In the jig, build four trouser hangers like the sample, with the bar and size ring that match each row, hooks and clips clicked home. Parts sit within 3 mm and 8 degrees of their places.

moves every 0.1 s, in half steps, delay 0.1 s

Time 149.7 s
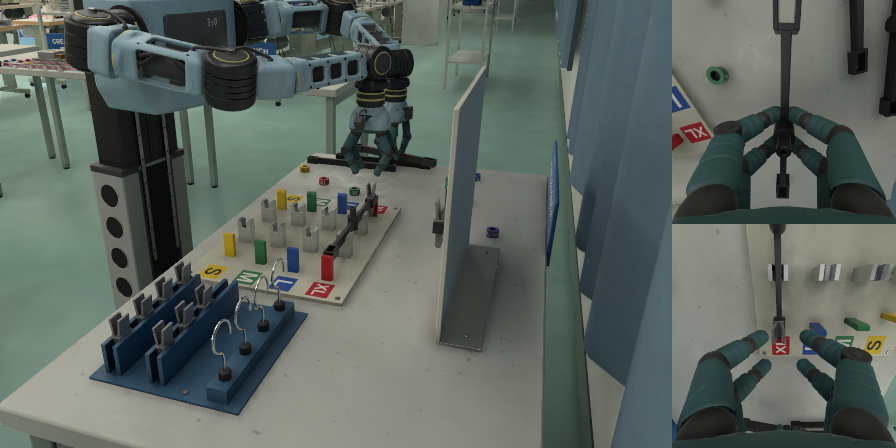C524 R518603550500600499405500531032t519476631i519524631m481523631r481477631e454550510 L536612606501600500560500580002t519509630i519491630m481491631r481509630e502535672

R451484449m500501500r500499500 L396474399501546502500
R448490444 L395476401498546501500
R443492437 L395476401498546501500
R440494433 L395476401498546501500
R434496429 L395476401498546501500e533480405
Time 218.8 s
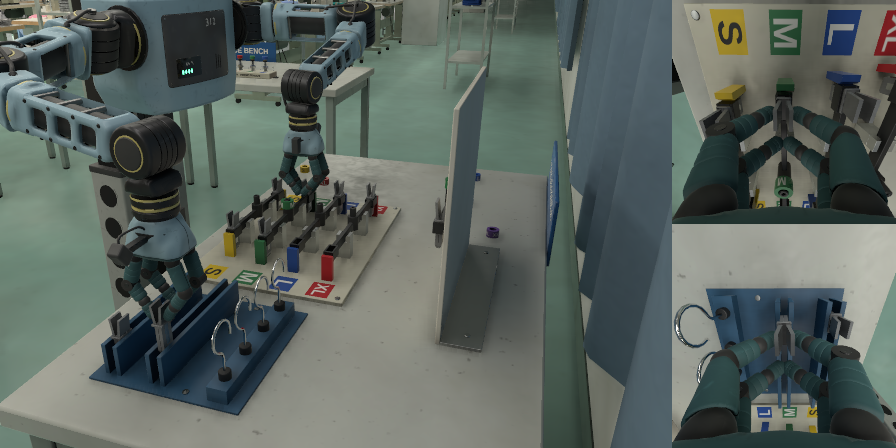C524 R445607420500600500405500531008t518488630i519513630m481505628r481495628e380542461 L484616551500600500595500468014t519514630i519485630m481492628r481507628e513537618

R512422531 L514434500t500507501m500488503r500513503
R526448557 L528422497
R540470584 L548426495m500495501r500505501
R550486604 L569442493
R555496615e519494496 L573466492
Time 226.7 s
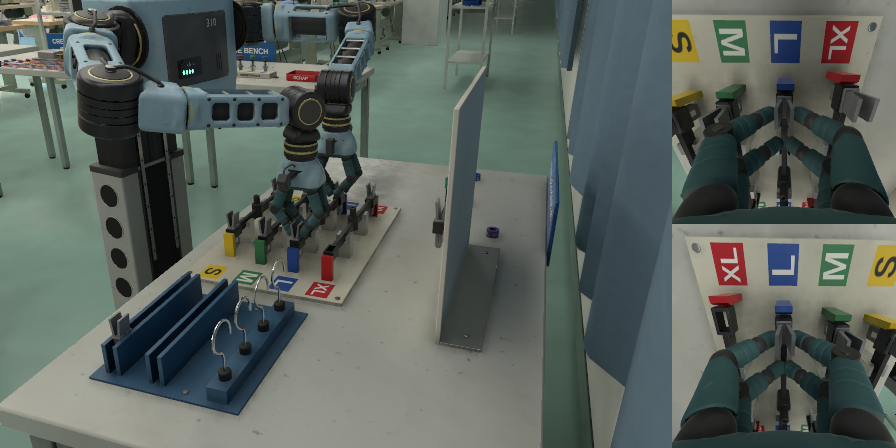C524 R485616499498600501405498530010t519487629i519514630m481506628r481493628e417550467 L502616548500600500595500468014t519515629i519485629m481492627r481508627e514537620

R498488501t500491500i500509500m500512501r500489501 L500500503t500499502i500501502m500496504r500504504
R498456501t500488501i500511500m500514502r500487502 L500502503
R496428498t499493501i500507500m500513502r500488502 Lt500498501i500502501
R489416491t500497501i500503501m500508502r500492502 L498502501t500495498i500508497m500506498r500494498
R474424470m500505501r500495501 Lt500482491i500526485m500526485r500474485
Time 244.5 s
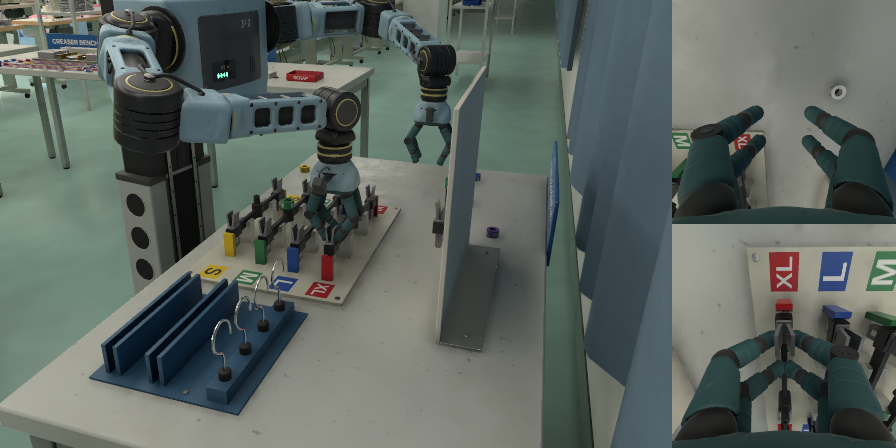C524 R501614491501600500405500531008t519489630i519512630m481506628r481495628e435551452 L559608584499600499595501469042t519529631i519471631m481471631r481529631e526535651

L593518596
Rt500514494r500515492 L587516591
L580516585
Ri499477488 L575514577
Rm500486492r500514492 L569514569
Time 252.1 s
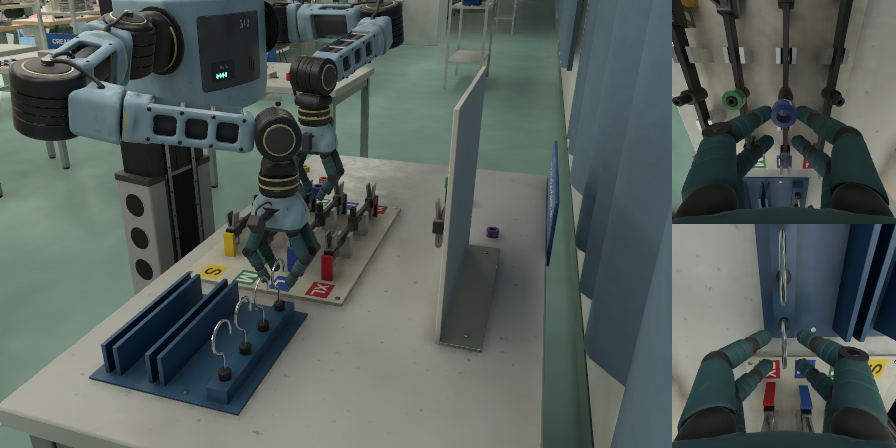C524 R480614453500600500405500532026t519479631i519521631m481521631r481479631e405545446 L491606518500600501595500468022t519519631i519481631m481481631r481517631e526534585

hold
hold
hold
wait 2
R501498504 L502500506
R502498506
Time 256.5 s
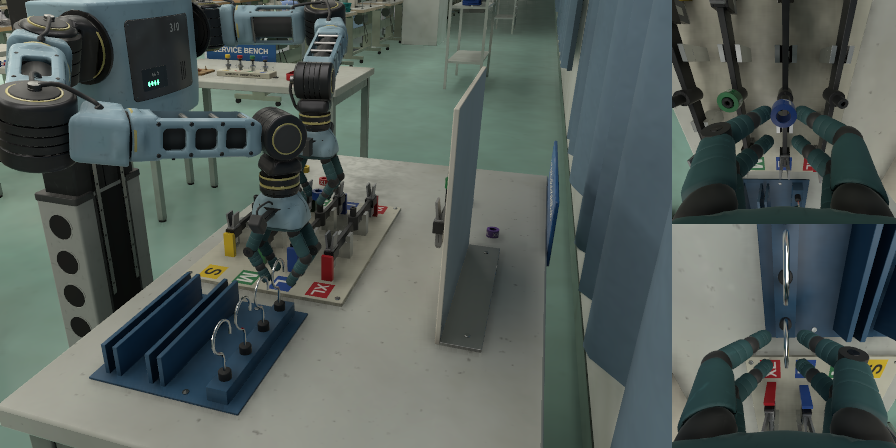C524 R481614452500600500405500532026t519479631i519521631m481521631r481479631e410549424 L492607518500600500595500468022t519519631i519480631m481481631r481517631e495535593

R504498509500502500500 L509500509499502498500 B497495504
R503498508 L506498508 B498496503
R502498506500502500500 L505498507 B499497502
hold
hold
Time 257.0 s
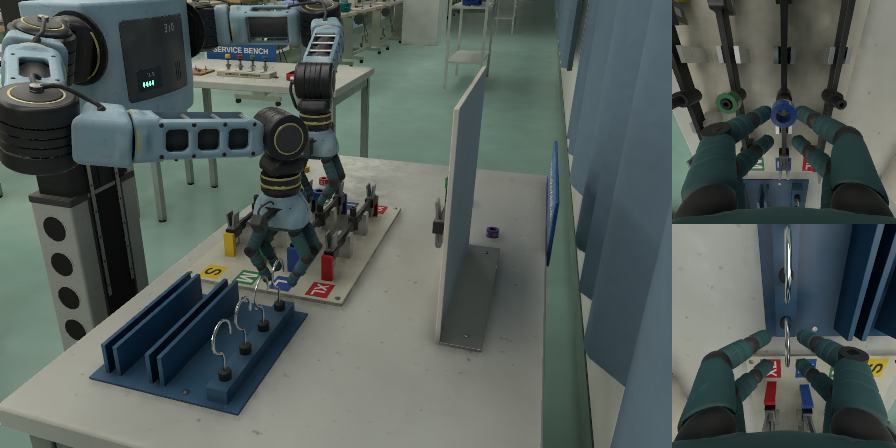C524 R481614453500600500405500532026t519479631i519521631m481521631r481479631e411549422 L492607518500600500595500468022t519519631i519480631m481481631r481517631e492535593

L500500503
hold
hold
R497502502
R495514503500498500500 L500506503
R492528506498494501500 L498512504498500501500
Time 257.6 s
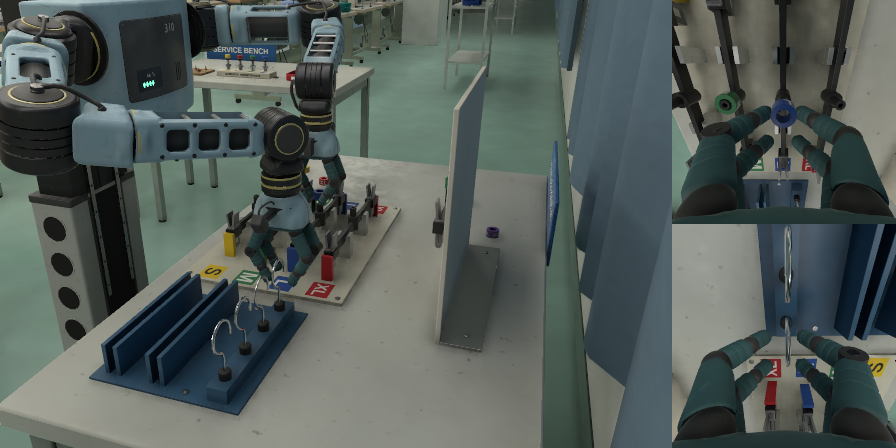C524 R481614453500600500405500532026t519479631i519521631m481521631r481479631e411549422 L492607519500600500595500468022t519519631i519480631m481481631r481517631e492535593

R492534506 L498516504
R493532505t500504500i500495500m500495500r500504500 L498516504
R497526502 L498516504
R498520501t500504500i500495500m500495500r500504500 L500516503
R498514501t500504500i500495500m500495500r500504500
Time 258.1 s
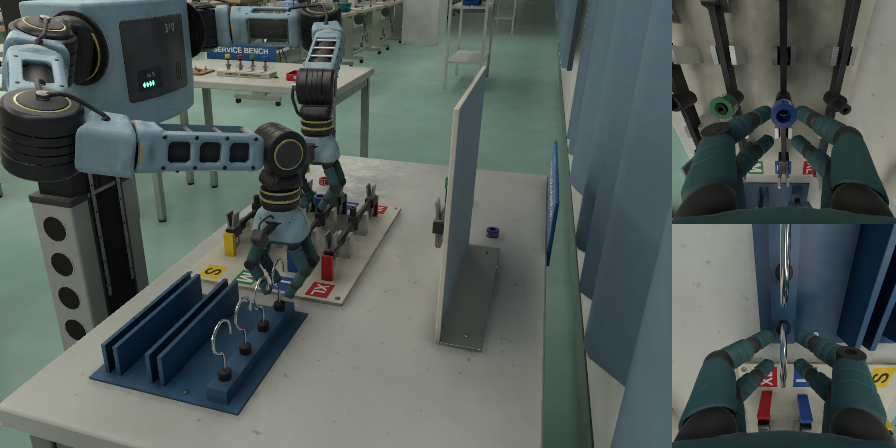C524 R480621453499600500404499529020t519482631i519518631m481518631r481482631e412551423 L492610519500600499595500468022t519519631i519480631m481481631r481517631e493536594

R498510501t500504500i500495500m500495500r500504500
Rt500504500i500495500m500495500r500504500
Rt500504500i500495500m500495500r500504500
Rt500504500i500495500m500495500r500504500
Rt500504500i500495500m500495500r500504500
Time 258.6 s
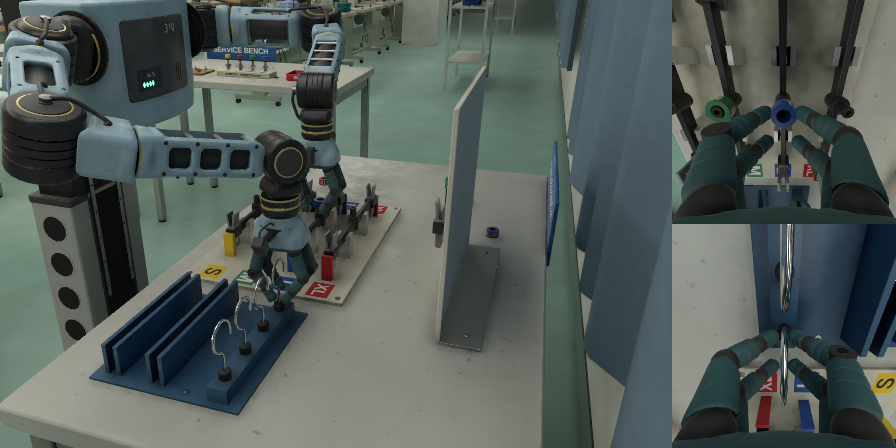C524 R480623453499600500404499529007t519488631i519511631m481511631r481487631e412552423 L492612519500600499595500468022t519519631i519480631m481481631r481517631e492537593

Rt500504500i500495500m500495500r500504500
Rt500500501i500499500m500496500r500504500
Rt500499500i500500499r500504500
Rt500502499i500496498m500498499r500501499
R500482503t500506498i500491497m500493497r500506498 L498506501t500499500i500501500
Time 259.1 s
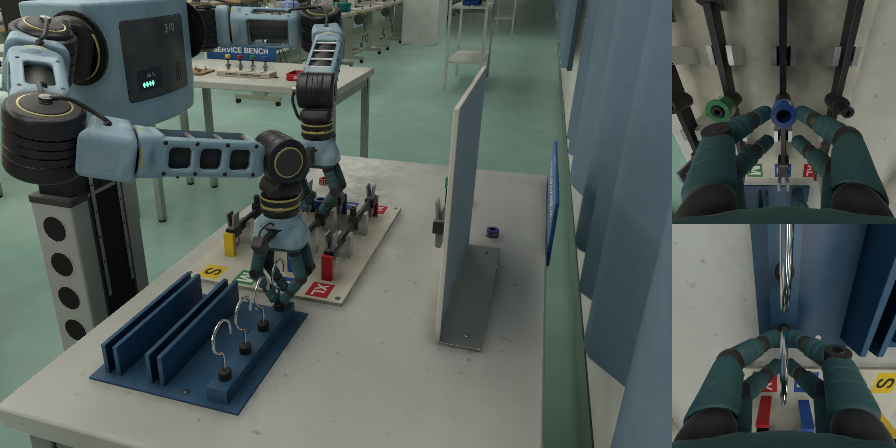C524 R480623453499600500404500529003t519490631i519509631m481506631r481492631e412552423 L492612519500600499595500468022t519519631i519480631m481481631r481517631e492537594

R498454504t500509497i500487495m500489494r500510495 L497514502t500501500i500501500
R498424504t500509496i500486494m500487493r500512494 L497518502t500502500i500498500m500498500r500502500
R498406504t500509496 Lt500504500i500496500m500495500r500505500
R497404517m500488494 L500488503t500509500i500491500m500491500r500510500
R497418541500500500500i500486493 L500456503i500493500m500493500r500509500
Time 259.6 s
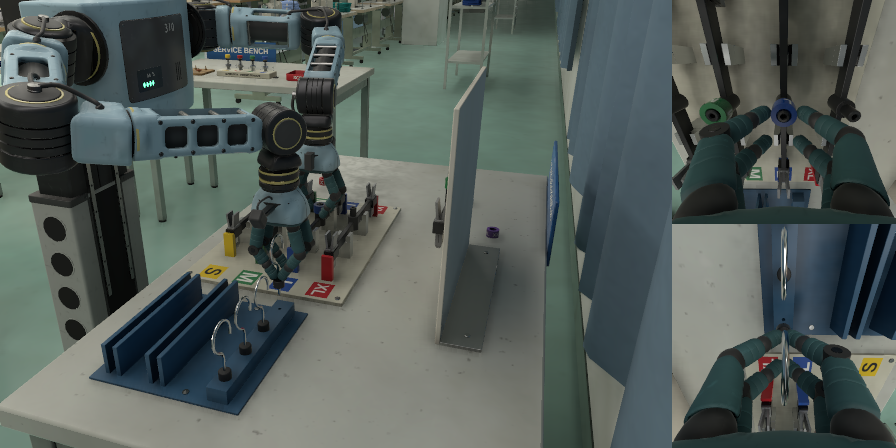C524 R480610454500600500404500529000t519492631i519507631m481504630r481493630e411549422 L492614519500600499595500468028t519522632i519478631m481478631r481520631e492538593

R495436572 L499434516
R496450601 L497430537
R494462619 L495444565r500502500
R494470629500502500500e571494541 L493464591
R494474632 L494484605i500499500m500499501r500502501
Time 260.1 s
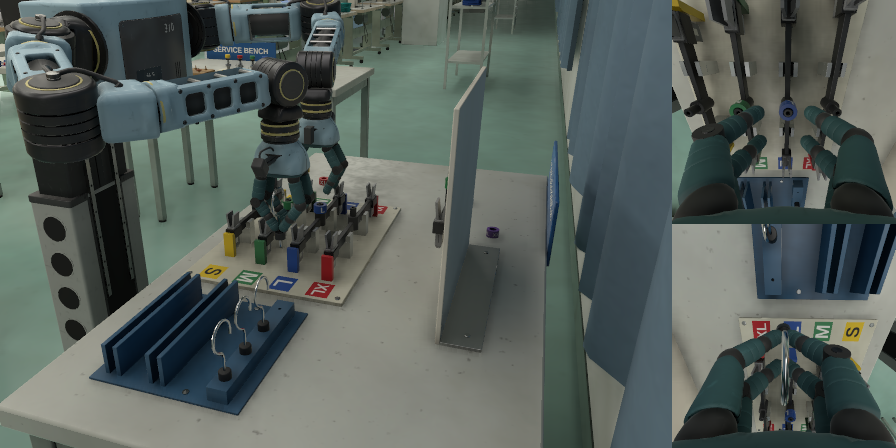C524 R480598471500600500404500530000t519492631i519507631m481504630r481493630e418546425 L492602525500600499595500468041t519529632i519472631m481472631r481528631e492533600

R494474632 L493496611
R492476633 L491506612m500499500r500501500
R494476632 L490510610
R493476628500500500500 L491512607e456502597
R493476625 L491514607e450500595
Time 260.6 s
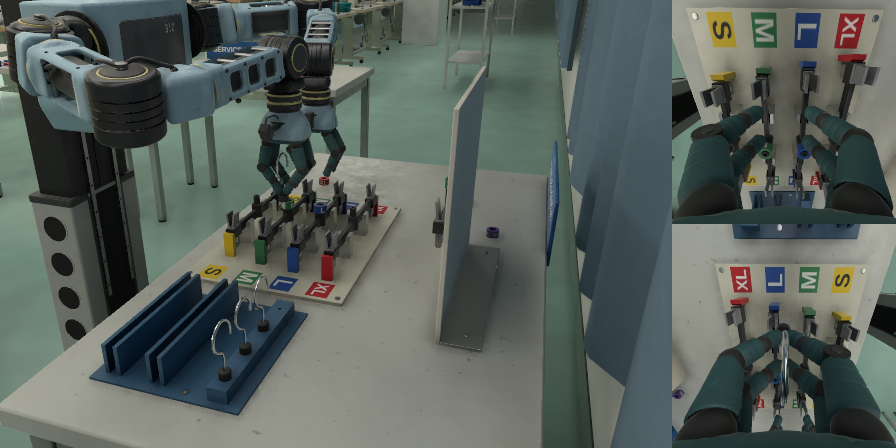C524 R479593500500600499405500531000t519492631i519507631m481504630r481493630e434545436 L491602548500600498595499468041t519529632i519471631m481471631r481529631e488532622

R492478623500502500500 L491514605e443508592
R493478621 L493514603e436512590
R491484612 L492514602503498500500e432514583
R492492599 L492514599
R495508575 L489514599
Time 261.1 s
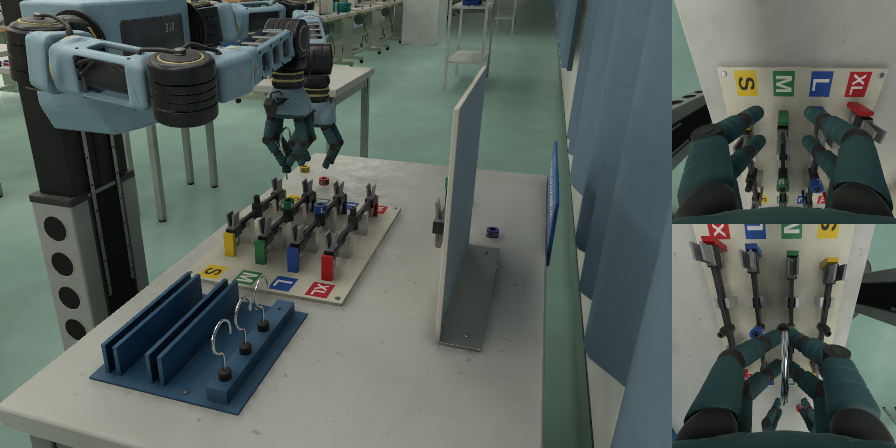C524 R479589525499600498405500531000t519492631i519507631m481504630r481493630e447543455 L491605571500600498595500468041t519529632i519471631m481471631r481529631e475534643

R495526548 L491514597
R496534522 L491512597
R496528508 L492512599
R497516500 L489514601
L488514604
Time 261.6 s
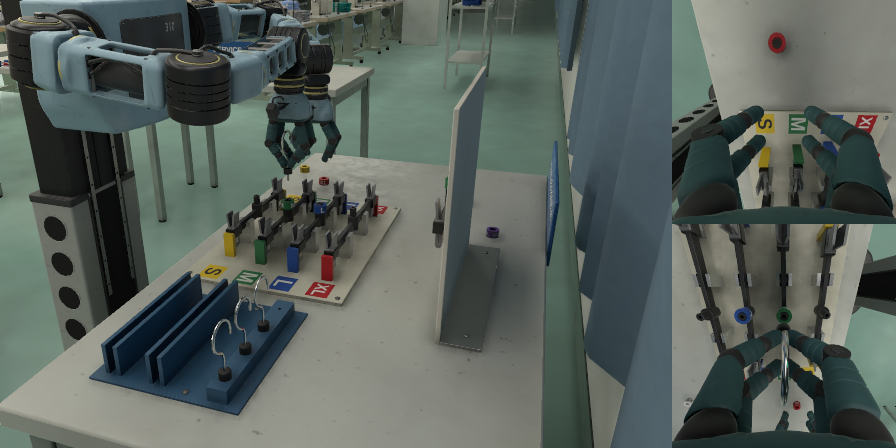C524 R479594534500600499405500531000t519492631i519507631m481504630r481493630e451545463 L490608592500600499595500469041t519529632i519471631m481471631r481529631e456537658

L485514606e394516531
R497500500 L481514607e391518523
L475514606e391516516
L468514604e391512509
L462518601
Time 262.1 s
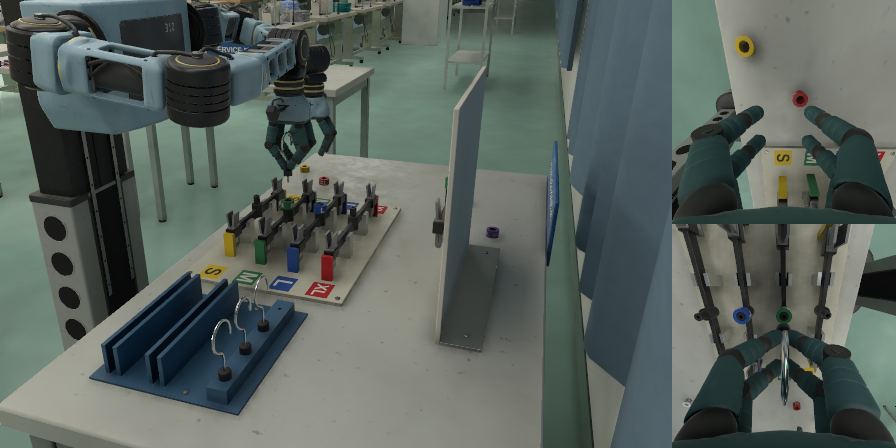C524 R479595534500600499405500531000t519492631i519507631m481504630r481493630e451546463 L486612615500600498595500469041t519529632i519471631m481471631r481529631e432541665

L455524596
L460532578503500500500
L471542553
L484542529
L494532512
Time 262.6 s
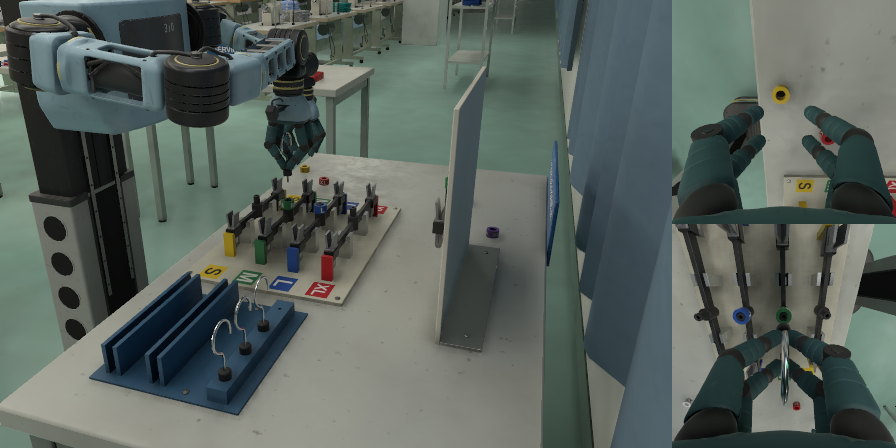C524 R478595534500600499405500531000t519492631i519507631m481504630r481493630e451546463 L479619633500600499595500469041t519529632i519471631m481471631r481529631e414541665

L497518502
L497506500
hold
hold
hold
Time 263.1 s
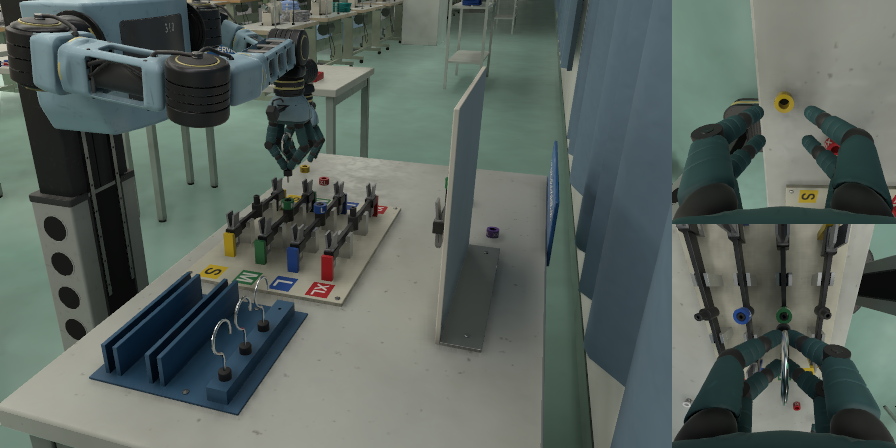C524 R479595534500600499405500531000t519492631i519507631m481504630r481493630e451546463 L479622634500600500595500469041t519529632i519471631m481471631r481529631e415540665

hold
hold
L498498497
R497500495 L497498495
L497498495e502506499
L497498495e497508500
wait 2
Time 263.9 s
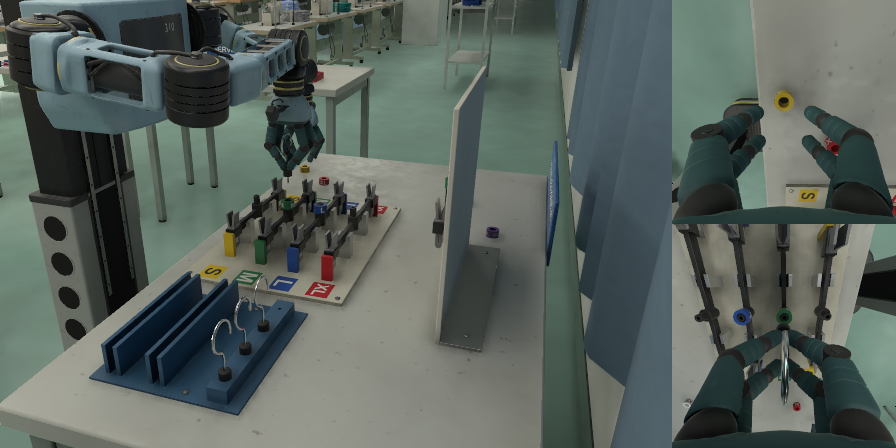C524 R478595533500600499405500531000t519492631i519507631m481504630r481493630e450546463 L479622633500600500595500469041t519529632i519471631m481471631r481529631e414541665

hold
R496512498500496500500 L497516500502502499500
R495528496501494502500 L497534500
R495540496 L497542500
R498542497 L497538500
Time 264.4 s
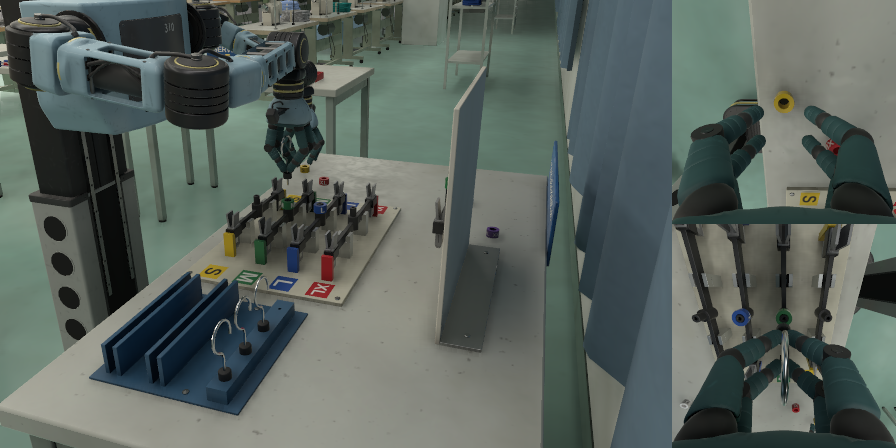C524 R478597533499600499405500530000t519492631i519507631m481504630r481493630e450547463 L479624633500600500595500468041t519529632i519471631m481471631r481529631e415541665

R496534498 L497530500
R496526498 L496522498t500494500i500505500m500506500r500494500
R496520498 L496516498m500510500r500490500
R497516500 Lt500494500i500505500m500505500r500495500
R497510500 L497504500t500494500i500505500m500505500r500495500
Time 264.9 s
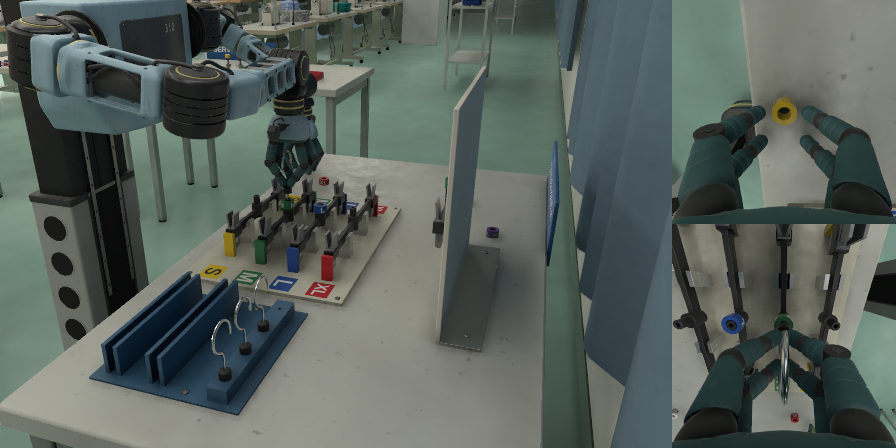C524 R478604533499600499404499529000t519492631i519507631m481504630r481493630e450550462 L479631633500600500595500468034t519524632i519474631m481475631r481525631e419541665

Li500505500m500503500r500497500
Lt500497499i500503499
Lt500494498i500508498m500508498r500492498
Lt500500499i500502500m500501500r500499500
Lt500501500i500502500
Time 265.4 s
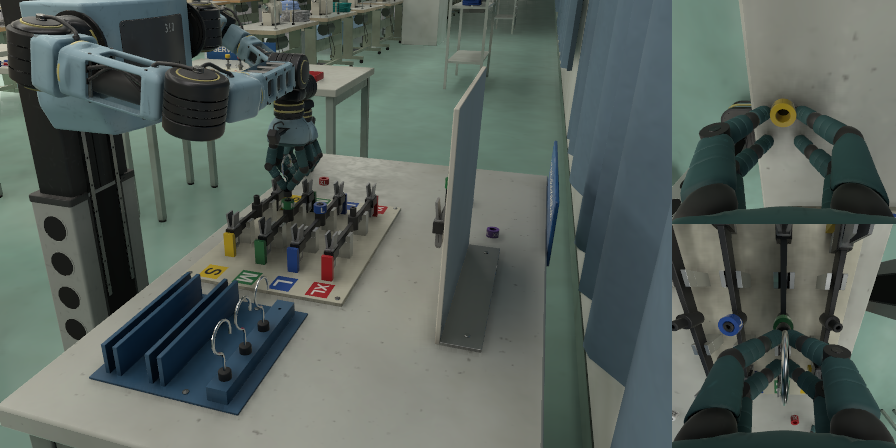C524 R478605533499600500404499529000t519492631i519507631m481504630r481493630e449551462 L479632633500600500595500468022t519518631i519480631m481481631r481518631e419541665

hold
Li500502500
Li500502500
R499504498 Li500503500
R499510498
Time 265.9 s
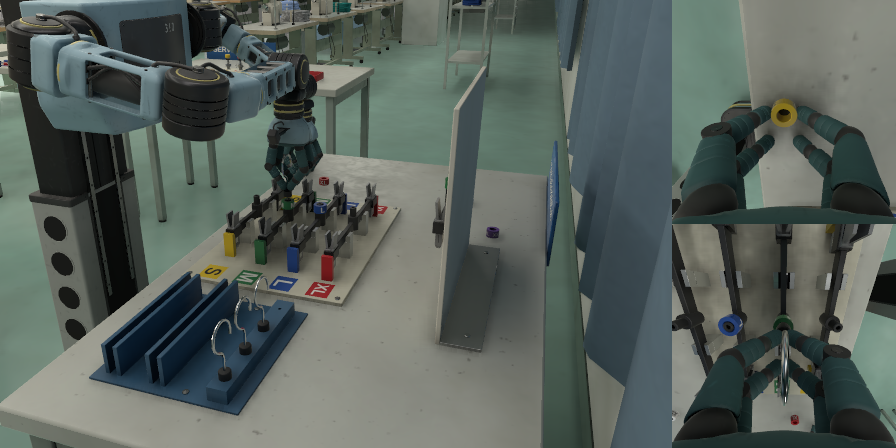C524 R478605533499600500404499529000t519492631i519507631m481504630r481493630e449550462 L479632633500600500595500468023t519520631i519480631m481481631r481518631e419541665

R497518500 Lt500499500
R497522500
R497524500 Lt499498500
R498528497
R498530497
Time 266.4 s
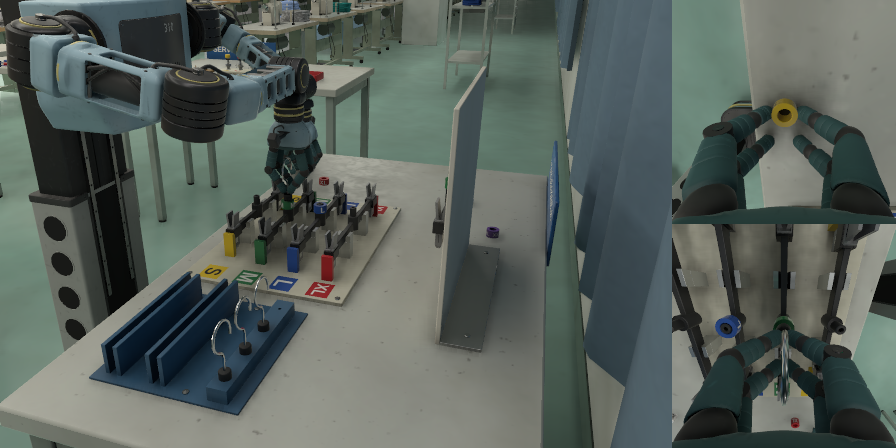C524 R478607533499600499404500529000t519492630i519508631m481504630r481493630e449551463 L478632633500600500595500468023t518520631i519481631m481481631r481518631e419541665

Lt500498500
R498516497
R498496497t500505499i500490497m500493497r500506497
R498484497 Lt501498499
R498484497503500500500t500506498i500489496m500491496r500508497
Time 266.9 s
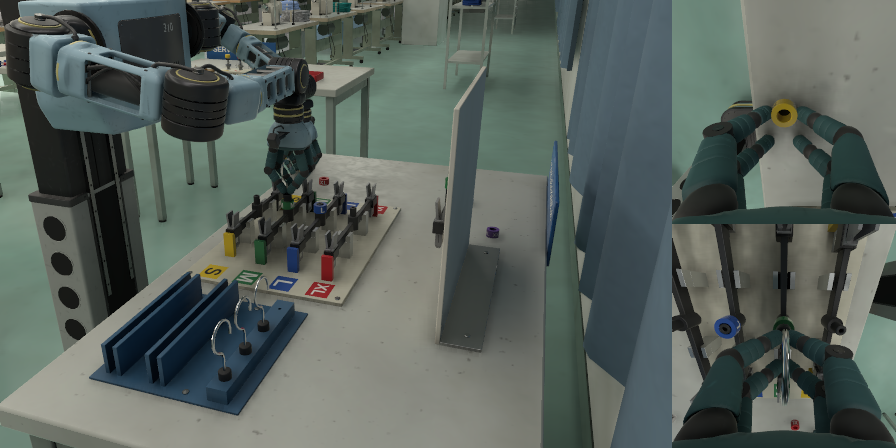C524 R478608533499600498404500529000t519492630i519508631m481504630r481493630e450551463 L478632633500600500595500468022t518519632i519481632m481481631r481518631e419541665

R499484498t500508497i500487495m500490495r500510496 Lt501498499i500503499
Rt500509496i500486494m500489494r500511495
R497496500
hold
Li500503498
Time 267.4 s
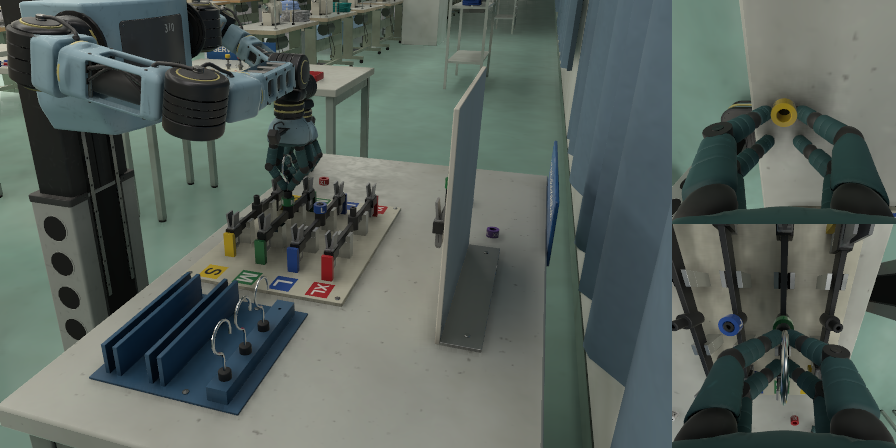C524 R478605533499600499404499529000t519492631i519507631m481504630r481493630e450551463 L479632633500600500595500468022t519519631i519481631m481481631r481518631e419541665

hold
Lt499498499
Lt499498500
Rt500507497i500489495m500491496r500509496 L499494498
R497508500t500502499i500496499m500497499r500503499 L499472496
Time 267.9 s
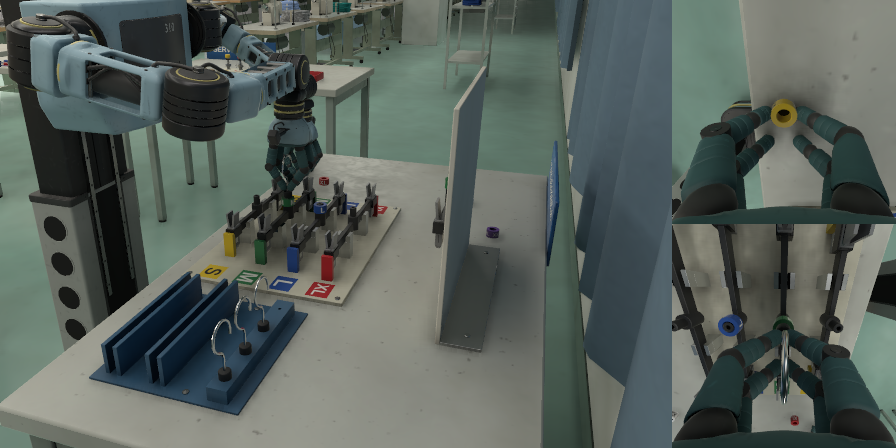C524 R478606533499600499404499529000t519492631i519507631m481504630r481493630e449551462 L479632633500600500595500468022t518519631i519481630m481481631r481518631e419541665

R497514500t500499500i500501500m500501500r500499500 L503446488e483506497
R496514498t500497500i500503500m500503500r500497500 L517432461i500504500
Rt500495500i500505500m500505500r500495500 L530432432
Rt500490500i500512499m500511500r500492500 L538440409
R499496498t500493500i500509499m500510500 L542448397t500497499
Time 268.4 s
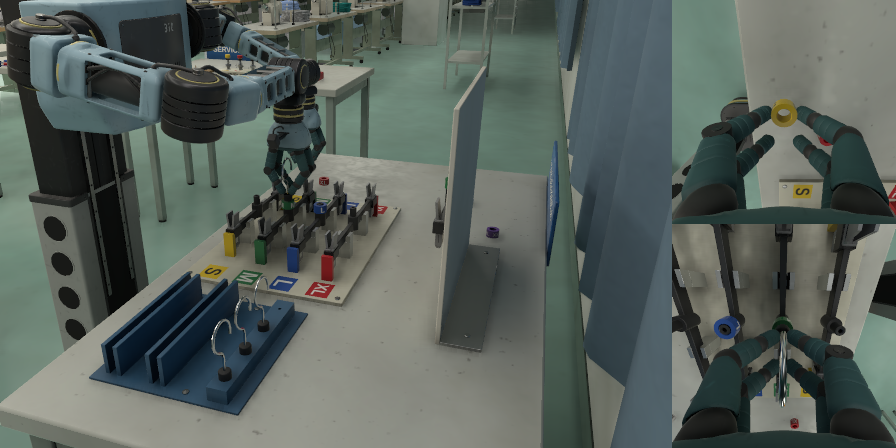C524 R478608533499600499404499529007t519487631i519511632m481508631r481489631e449551462 L482621626500600500595500468022t518519632i519481631m481481631r481519631e420541665

R500468500i500505499m500508500r500495500 L534452390
R497434500 L525456387
R497400500 L516456388
R496382498 L510458387
R496386488 L500456387
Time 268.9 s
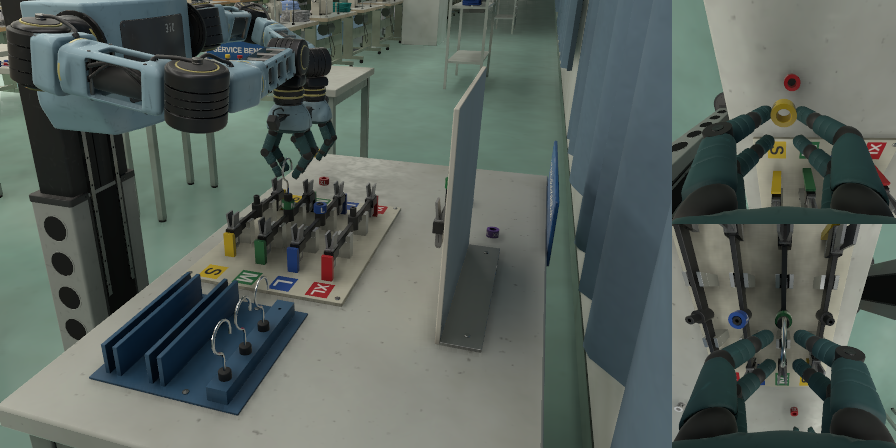C524 R478596533499600499404499529020t519482631i519518631m481517631r481483631e450547462 L488611602500600501595500468022t518519631i519481631m481481631r481519631e442540663

R496402473e498444480 L492456385t501498499
R495430442e486448453 L481454388e597472446
R496454412t500497500i500503500m500503500r500496500e470462430 L475456390e593466441
R495472390 L469456392e588462435
R495484379500502500500m500503500 L462458395e582464429
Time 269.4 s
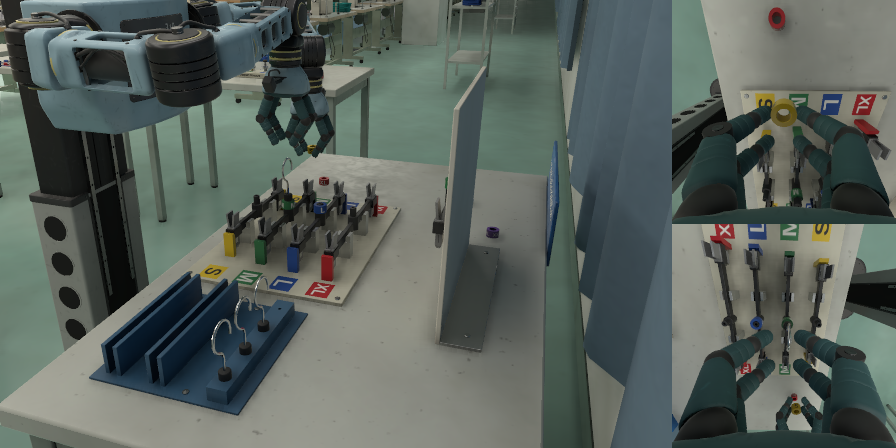C524 R478579523499600500404499529023t519480631i519519631m481519631r481481631e448537456 L486602579500600501595500468022t519519631i519481631m481481631r481519631e464535652

R497490375 L452458399i500505498e577468418
R495494373 L446460403e569464414
R495496369 L444464407t499498499
R495496366 L445468412
R495494361 L446472413i500504499
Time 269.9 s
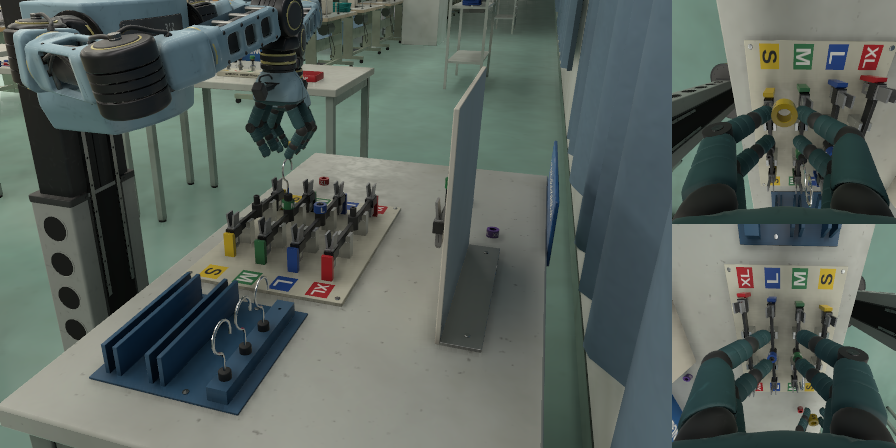C524 R477577496500600500404500529026t519479631i519521631m481521631r481479631e435536437 L476593558501600501595500468021t519519631i519482631m481481631r481519631e481527634

R495496361 L447478415
R495500361500502500500 L448484417
R496504360 L446490418
R496512360 L448504420t500497500
R496520363 L451522424
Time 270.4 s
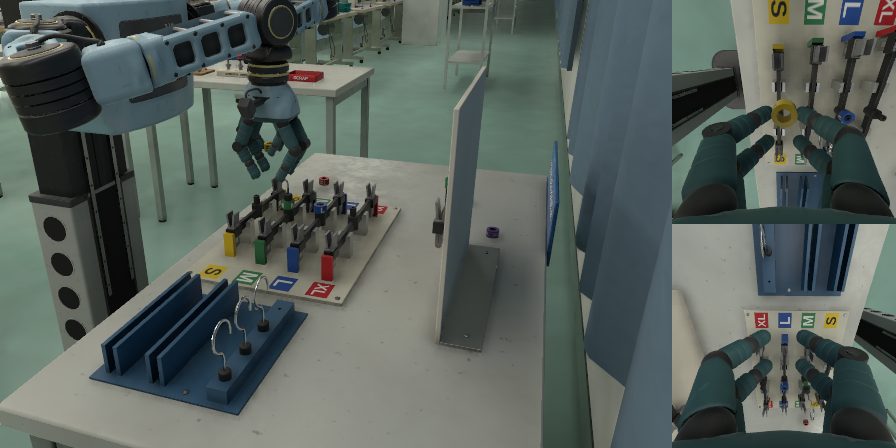C524 R476577466499600501405499530026t519479631i519521631m481521631r481479631e417537423 L465590540501600501595500468022t518519631i519481631m481481631r481519631e489522613

R496538370497502500500 L461552442
R496558385 L474574460e509530437
R497586414 L486580480t501497499e507534461
R499608447 L494572495e505530479
R499620474 L498550501
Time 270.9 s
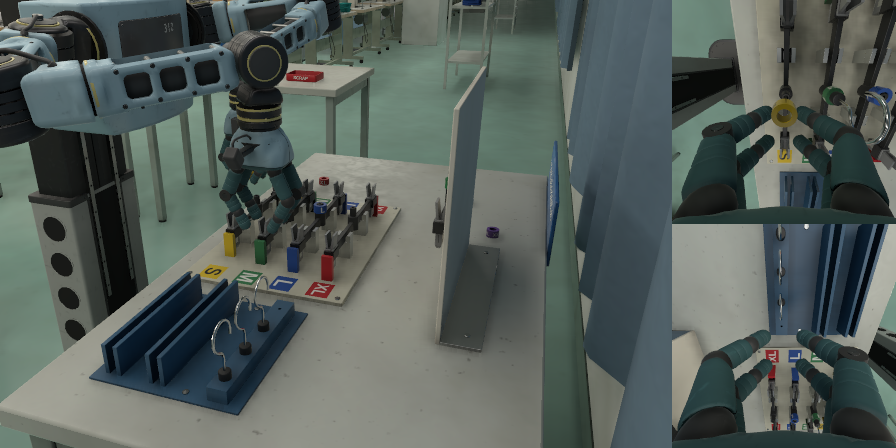C524 R475589441499600501405499531026t519479631i519521631m481521631r481479631e403540419 L458602529500600501595500468021t519519631i519481631m481481631r481519631e492526595

R498620494 L500530503
R498604501 L500514503
R498582504
R499554506
R499530506500502497500 Lt499497499
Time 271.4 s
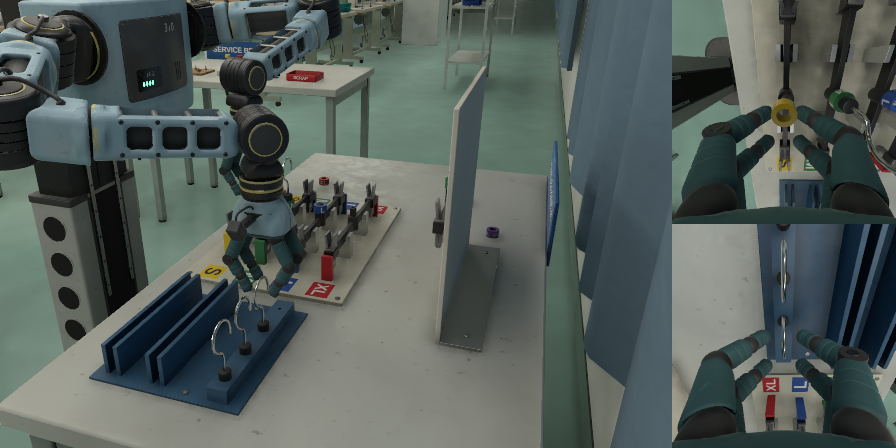C524 R475612438499600500405499531026t519479631i519521631m481521631r481479631e402546419 L458607529500600501595500468021t519519631i519481631m481481631r481519631e492530593

hold
hold
Li500504499
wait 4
R499498506 L499500506
hold
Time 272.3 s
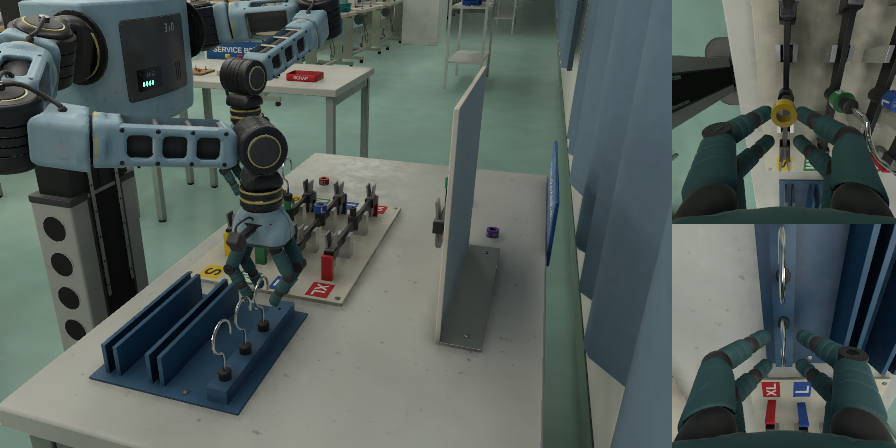C524 R475614439500600501405500532026t519479631i519521631m481521631r481479631e402548419 L458607529500600500595500468021t518519631i519481631m481481631r481519631e492530594

Lt501498500
hold
hold
hold
hold
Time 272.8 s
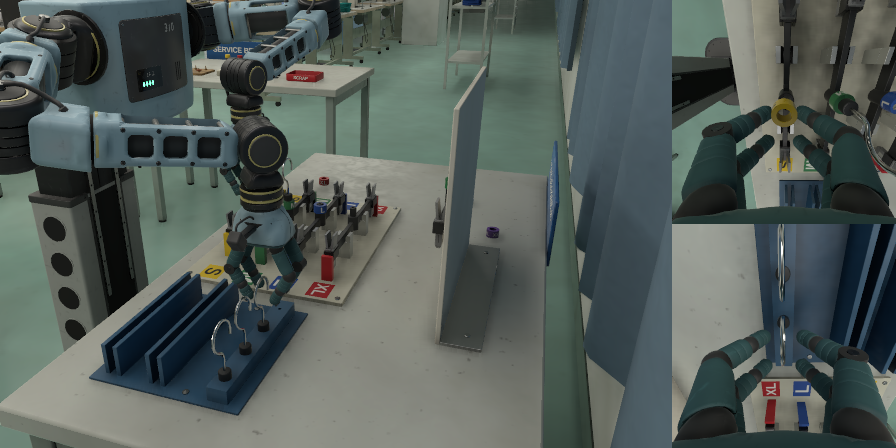C524 R476614439500600501405500532026t519479631i519521631m481521631r481479631e402548419 L458607530500600500595500468022t519519631i519481631m481481631r481519631e492530594

R498514501498498501500 L502504503498498501500
R500528500 L505510504497498502500
R500536500 L505514504t499497499
R498532501t500505500i500495500m500495500r500504500 L502516503
R498526501 L500516503
